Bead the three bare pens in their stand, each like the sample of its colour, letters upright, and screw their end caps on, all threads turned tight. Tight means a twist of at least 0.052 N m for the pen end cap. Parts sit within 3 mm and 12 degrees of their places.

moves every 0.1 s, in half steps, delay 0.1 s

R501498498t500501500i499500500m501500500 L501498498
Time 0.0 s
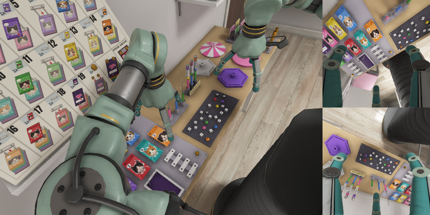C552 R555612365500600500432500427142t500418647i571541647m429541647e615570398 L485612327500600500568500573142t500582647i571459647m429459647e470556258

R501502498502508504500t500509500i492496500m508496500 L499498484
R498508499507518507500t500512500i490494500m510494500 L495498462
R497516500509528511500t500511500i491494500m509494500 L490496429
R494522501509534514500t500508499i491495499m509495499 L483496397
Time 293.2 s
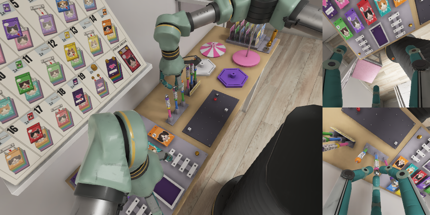C552 R496629374500600500443500418016t500484646i514508647m486508646e566563383 L476611276500600500561500579142t500582647i571459647m429459647e473558206

Rt500504500i495498500m503498500
Rt500504500i495498500m504498500
Rt500501499i497499498m502499499
Rt500506497i491495494m509495495
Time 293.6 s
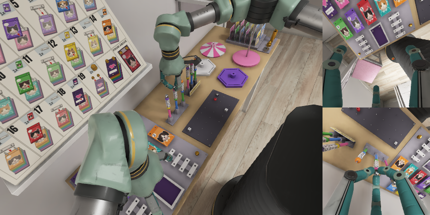C552 R496628374500600500443500418010t500487647i511506647m488507647e566563383 L476611276500600500561500579142t500582647i571459647m429459647e473558206

Rt500511494i485491490m515492491
R503498500502502501500t500512493i484491489m516491489
R504498498502514501500i485492490m516491490
R506498500500528500500t500511494
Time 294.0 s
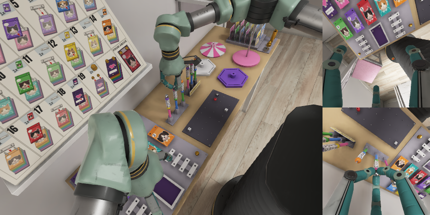C552 R496629374500600500443500418007t500488645i509505646m489506646e566563383 L476612276500600500561500579142t500582647i571459647m429459647e473558206

R506498500500540500500
R504498501500546500500i485493491
R503498500500548500500
R503498500500548500500
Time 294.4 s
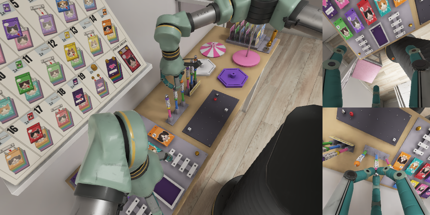C552 R496629374500600500427500431007t500488645i510504645m489506646e566563383 L476611276500600500561500579142t500582647i571459647m429459647e473558206

R503498500500548500500
R503498500500548500500
R503496500500548500500
R504496498500548500500i483496491m513488490
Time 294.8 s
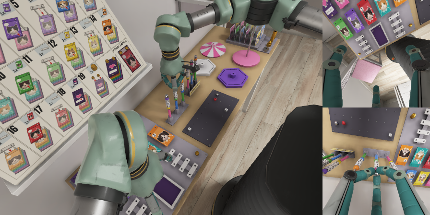C552 R496629374500600500412500452007t500489645i511503645m490508645e566564383 L476612276500600500561500579142t500582647i571459647m429459647e473558206

R504496498500548500500
R504498498500546500500i482498491m512487491
R504498501502534501500
Ri481499491m512486491
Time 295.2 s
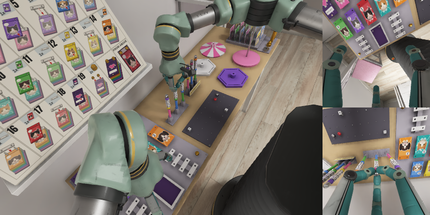C552 R496629374501600500403501476007t500488645i511502646m491508645e566564383 L476612276500600500561500579142t500582647i571459647m429459647e473558206

hold
Rm511485490
hold
Rm511484490
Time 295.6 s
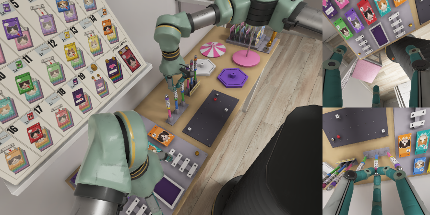C552 R496629374500600501402500481007t500488645i510505646m491508645e566565383 L476611276500600500561500579142t500582647i571459647m429459647e473558206

R503498500499502502500
R503496500499508502500
R504496501499514502500
R504496501500514500500
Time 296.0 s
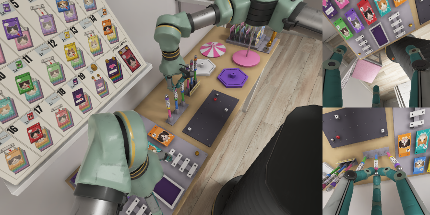C552 R496629374500600500402500483007t500488646i509507646m491507645e566565383 L476612276500600500561500579142t500582647i571459647m429459647e473558206

Ri484494491m510484491
hold
hold
hold
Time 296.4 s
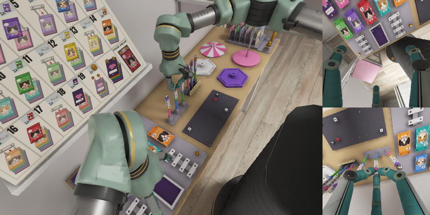C552 R496629374500600500401500488007t500488646i509507646m490507645e566565383 L476612276500600500561500579142t500582647i571459647m429459647e473558206

R506498500500490500500i485493491
R504498501500478500500
R504498501500468500500
R504498501500462500500
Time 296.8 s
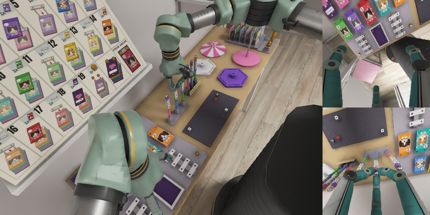C552 R496629374500600500402500481007t500488646i509506646m490506645e566565383 L476612276500600500561500579142t500582647i571459647m429459647e473558206

R504500501500462500500
R504500501500464500500i487492492
R504498501500474500500
R504498501500484500500
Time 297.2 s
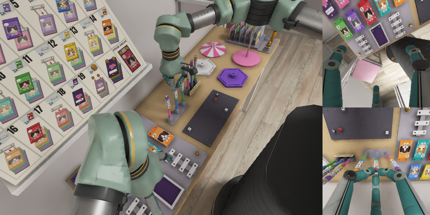C552 R496629374500600500407500462007t500488646i507507645m489505645e566564383 L476611276500600500561500579142t500582647i571459647m429459647e473558206

Ri488491492
hold
hold
Ri489490493m512488491
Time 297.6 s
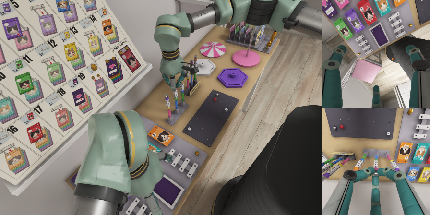C552 R496629374500600500409500458007t500487646i507507645m489504645e566564383 L476612276500600500561500579142t500582647i571459647m429459647e473558206

hold
Rt500508496i494494496m508492495
Rt500503499i498498499m503497499
Rt500499500i500501500m499500500
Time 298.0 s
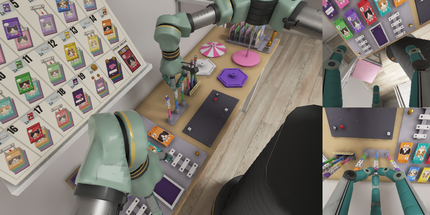C552 R496629374500600500409500458008t500487646i508506646m489505645e566564383 L476612276500600500561500579142t500582647i571459647m429459647e473558206

Rt500498500i501502500m498501500
R503500500t500497499i502502499m497501499
Ri502502499m497501499
Rt500499500
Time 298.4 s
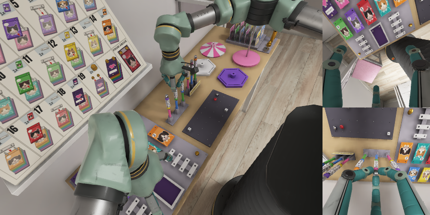C552 R496629374500600500409500458013t500484646i510508646m487506645e566564383 L476612276500600500561500579142t500582647i571459647m429459647e473558206

Ri502501500m499500500
Rt500499501i504501501m499501501
Ri504501501m499502501
Rm499502501
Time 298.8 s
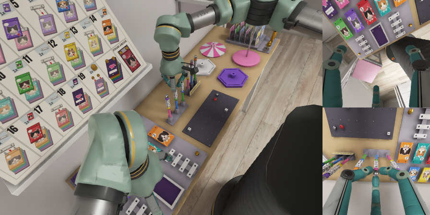C552 R496629374500600500409500458017t500483646i513509646m485507645e566564383 L476611276500600500561500579142t500582647i571459647m429459647e473558206

Rt500499500i502500501
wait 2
R507478501500494500500
R514462505500486500500
R538454515499478502500
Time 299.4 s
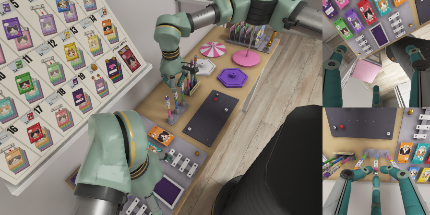C552 R496628374500600500410501457020t500482646i516509647m484509646e566564383 L476612276500600500561500579142t500582647i571459647m429459647e473558206

R563462526499472502500
R590486540500468500500
R609510548500464500500
R618534551500464500500
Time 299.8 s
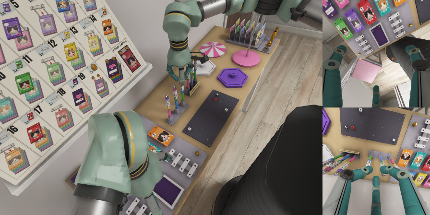C552 R505623378500600500417500444020t500482646i516509647m484509646e573560388 L476611276500600500561500579142t500582647i571459647m429459647e473558206

R619550549500464500500
R616562546500464500500
R613570544498462499500
R608578544498462499500
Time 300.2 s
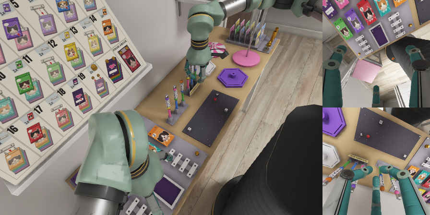C552 R523631385500600500430500429020t500482646i516509647m484509646e590563398 L476611276500600500561500579142t500582647i571459647m429459647e473558206

R602584542500464500500
R596592539500464500500
R589598535500464500500
R576602529500464500500
